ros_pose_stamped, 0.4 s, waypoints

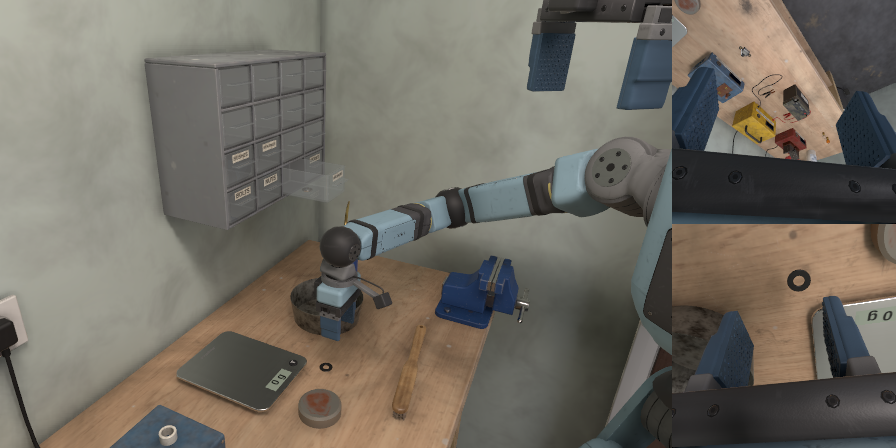R 503 -472 107, 0 0 -100, 71 71 0, 56. L 430 -51 624, 0 0 -100, 0 100 0, 94. Camera 778 282 671, -31 -87 -39, -95 32 2
right_pose: {position: {x: 0.5028, y: -0.4720, z: 0.1070}, orientation: {x: -0.383, y: -0.924, z: -0.001, w: 0.002}}
right_gripper: {position: 0.0560}
left_pose: {position: {x: 0.4303, y: -0.0513, z: 0.6243}, orientation: {x: 0.000, y: -1.000, z: 0.000, w: 0.000}}
left_gripper: {position: 0.0940}

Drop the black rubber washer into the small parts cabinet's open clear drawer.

right_pose: {position: {x: 0.5212, y: -0.4693, z: 0.0548}, orientation: {x: -0.383, y: -0.924, z: -0.002, w: -0.002}}
left_pose: {position: {x: 0.4294, y: -0.0507, z: 0.6246}, orientation: {x: 0.000, y: -1.000, z: 0.000, w: 0.000}}
